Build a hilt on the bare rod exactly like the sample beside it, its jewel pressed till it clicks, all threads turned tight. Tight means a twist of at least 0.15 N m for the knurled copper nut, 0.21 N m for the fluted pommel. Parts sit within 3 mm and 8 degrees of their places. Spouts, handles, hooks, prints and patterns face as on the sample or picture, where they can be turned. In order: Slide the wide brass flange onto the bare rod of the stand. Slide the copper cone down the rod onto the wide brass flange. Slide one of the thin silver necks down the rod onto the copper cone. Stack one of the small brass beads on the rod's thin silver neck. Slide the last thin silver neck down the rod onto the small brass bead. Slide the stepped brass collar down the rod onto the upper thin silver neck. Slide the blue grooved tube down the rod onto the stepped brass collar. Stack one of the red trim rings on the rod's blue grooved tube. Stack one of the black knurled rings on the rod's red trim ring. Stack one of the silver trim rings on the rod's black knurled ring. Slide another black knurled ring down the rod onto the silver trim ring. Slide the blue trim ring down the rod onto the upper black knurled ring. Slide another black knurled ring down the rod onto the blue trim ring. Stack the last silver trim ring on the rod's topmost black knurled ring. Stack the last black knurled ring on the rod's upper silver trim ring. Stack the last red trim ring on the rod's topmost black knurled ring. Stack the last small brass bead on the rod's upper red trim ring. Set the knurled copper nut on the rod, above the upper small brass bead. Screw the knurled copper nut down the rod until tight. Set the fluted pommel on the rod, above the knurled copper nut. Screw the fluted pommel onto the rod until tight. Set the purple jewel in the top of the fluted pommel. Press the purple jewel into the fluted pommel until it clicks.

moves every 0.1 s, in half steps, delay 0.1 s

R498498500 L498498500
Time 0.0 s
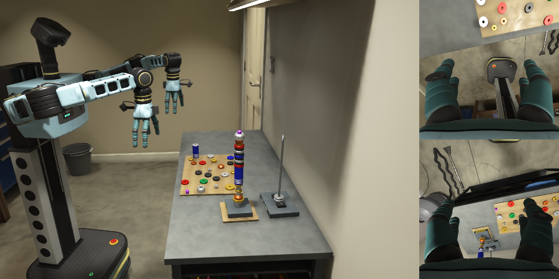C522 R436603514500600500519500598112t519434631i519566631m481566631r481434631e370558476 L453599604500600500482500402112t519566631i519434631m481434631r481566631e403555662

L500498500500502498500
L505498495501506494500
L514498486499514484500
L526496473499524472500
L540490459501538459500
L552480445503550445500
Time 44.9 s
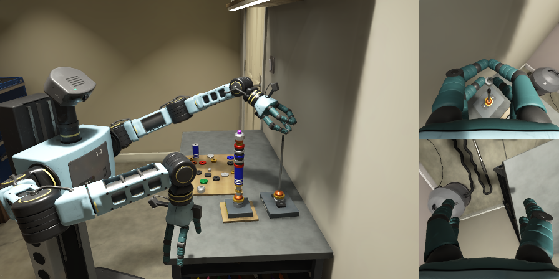C522 R475641413500600500532500595112t519434631i519566631m481566631r481434631e404596385 L560586491567550445437500422000t519505631i519492630m481486631r481515631e462590557

L487510508
L491512506
L494514501
L496518501
L496524501
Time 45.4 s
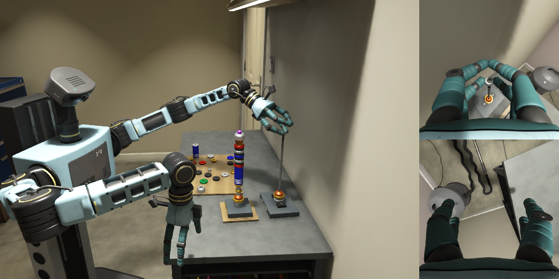C522 R475641414500600500532500595112t519434631i519566631m481566631r481434631e404596385 L558589492567550445437499422000t519505631i519492630m481486631r481515631e462591562

L496536501
L496550501
L498568500
L498586500e500528526
L498598500
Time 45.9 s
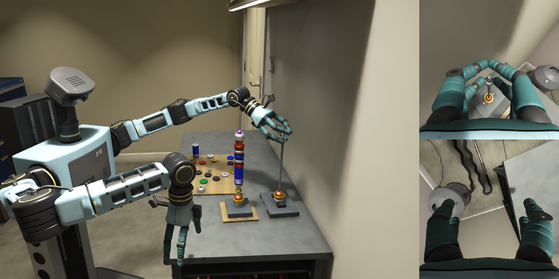C522 R475641414500600500532500595112t519434631i519566631m481566631r481434631e404596385 L558597492567550445437500422000t519505631i519492630m481486631r481515631e462595566

L498606500
L496608501
L498608500
L496608499
L496608499
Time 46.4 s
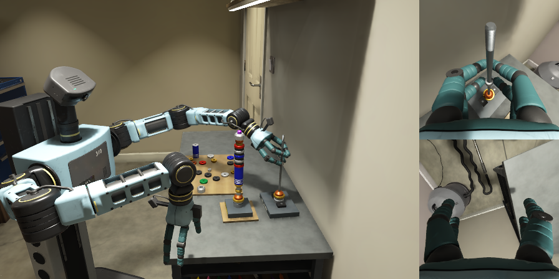C522 R475641414500600500532500595112t519434631i519566631m481566631r481434631e404596385 L558619493567550445437499422000t519505631i519492630m481486631r481515631e462602571

L496604499
L498592500
L498574500
L498550500
L498532500
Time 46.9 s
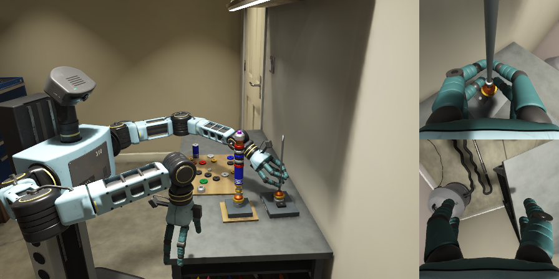C522 R475641414500600500532500595112t519434631i519566631m481566631r481434631e404596385 L558640493567550445437499423000t519505631i519492630m481486631r481515631e462610573

hold
hold
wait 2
Lt500500499i500502499m500505498
Lt500506500i500497500m500501499r500499499
Lt500513501i500489501m500495500r500504500
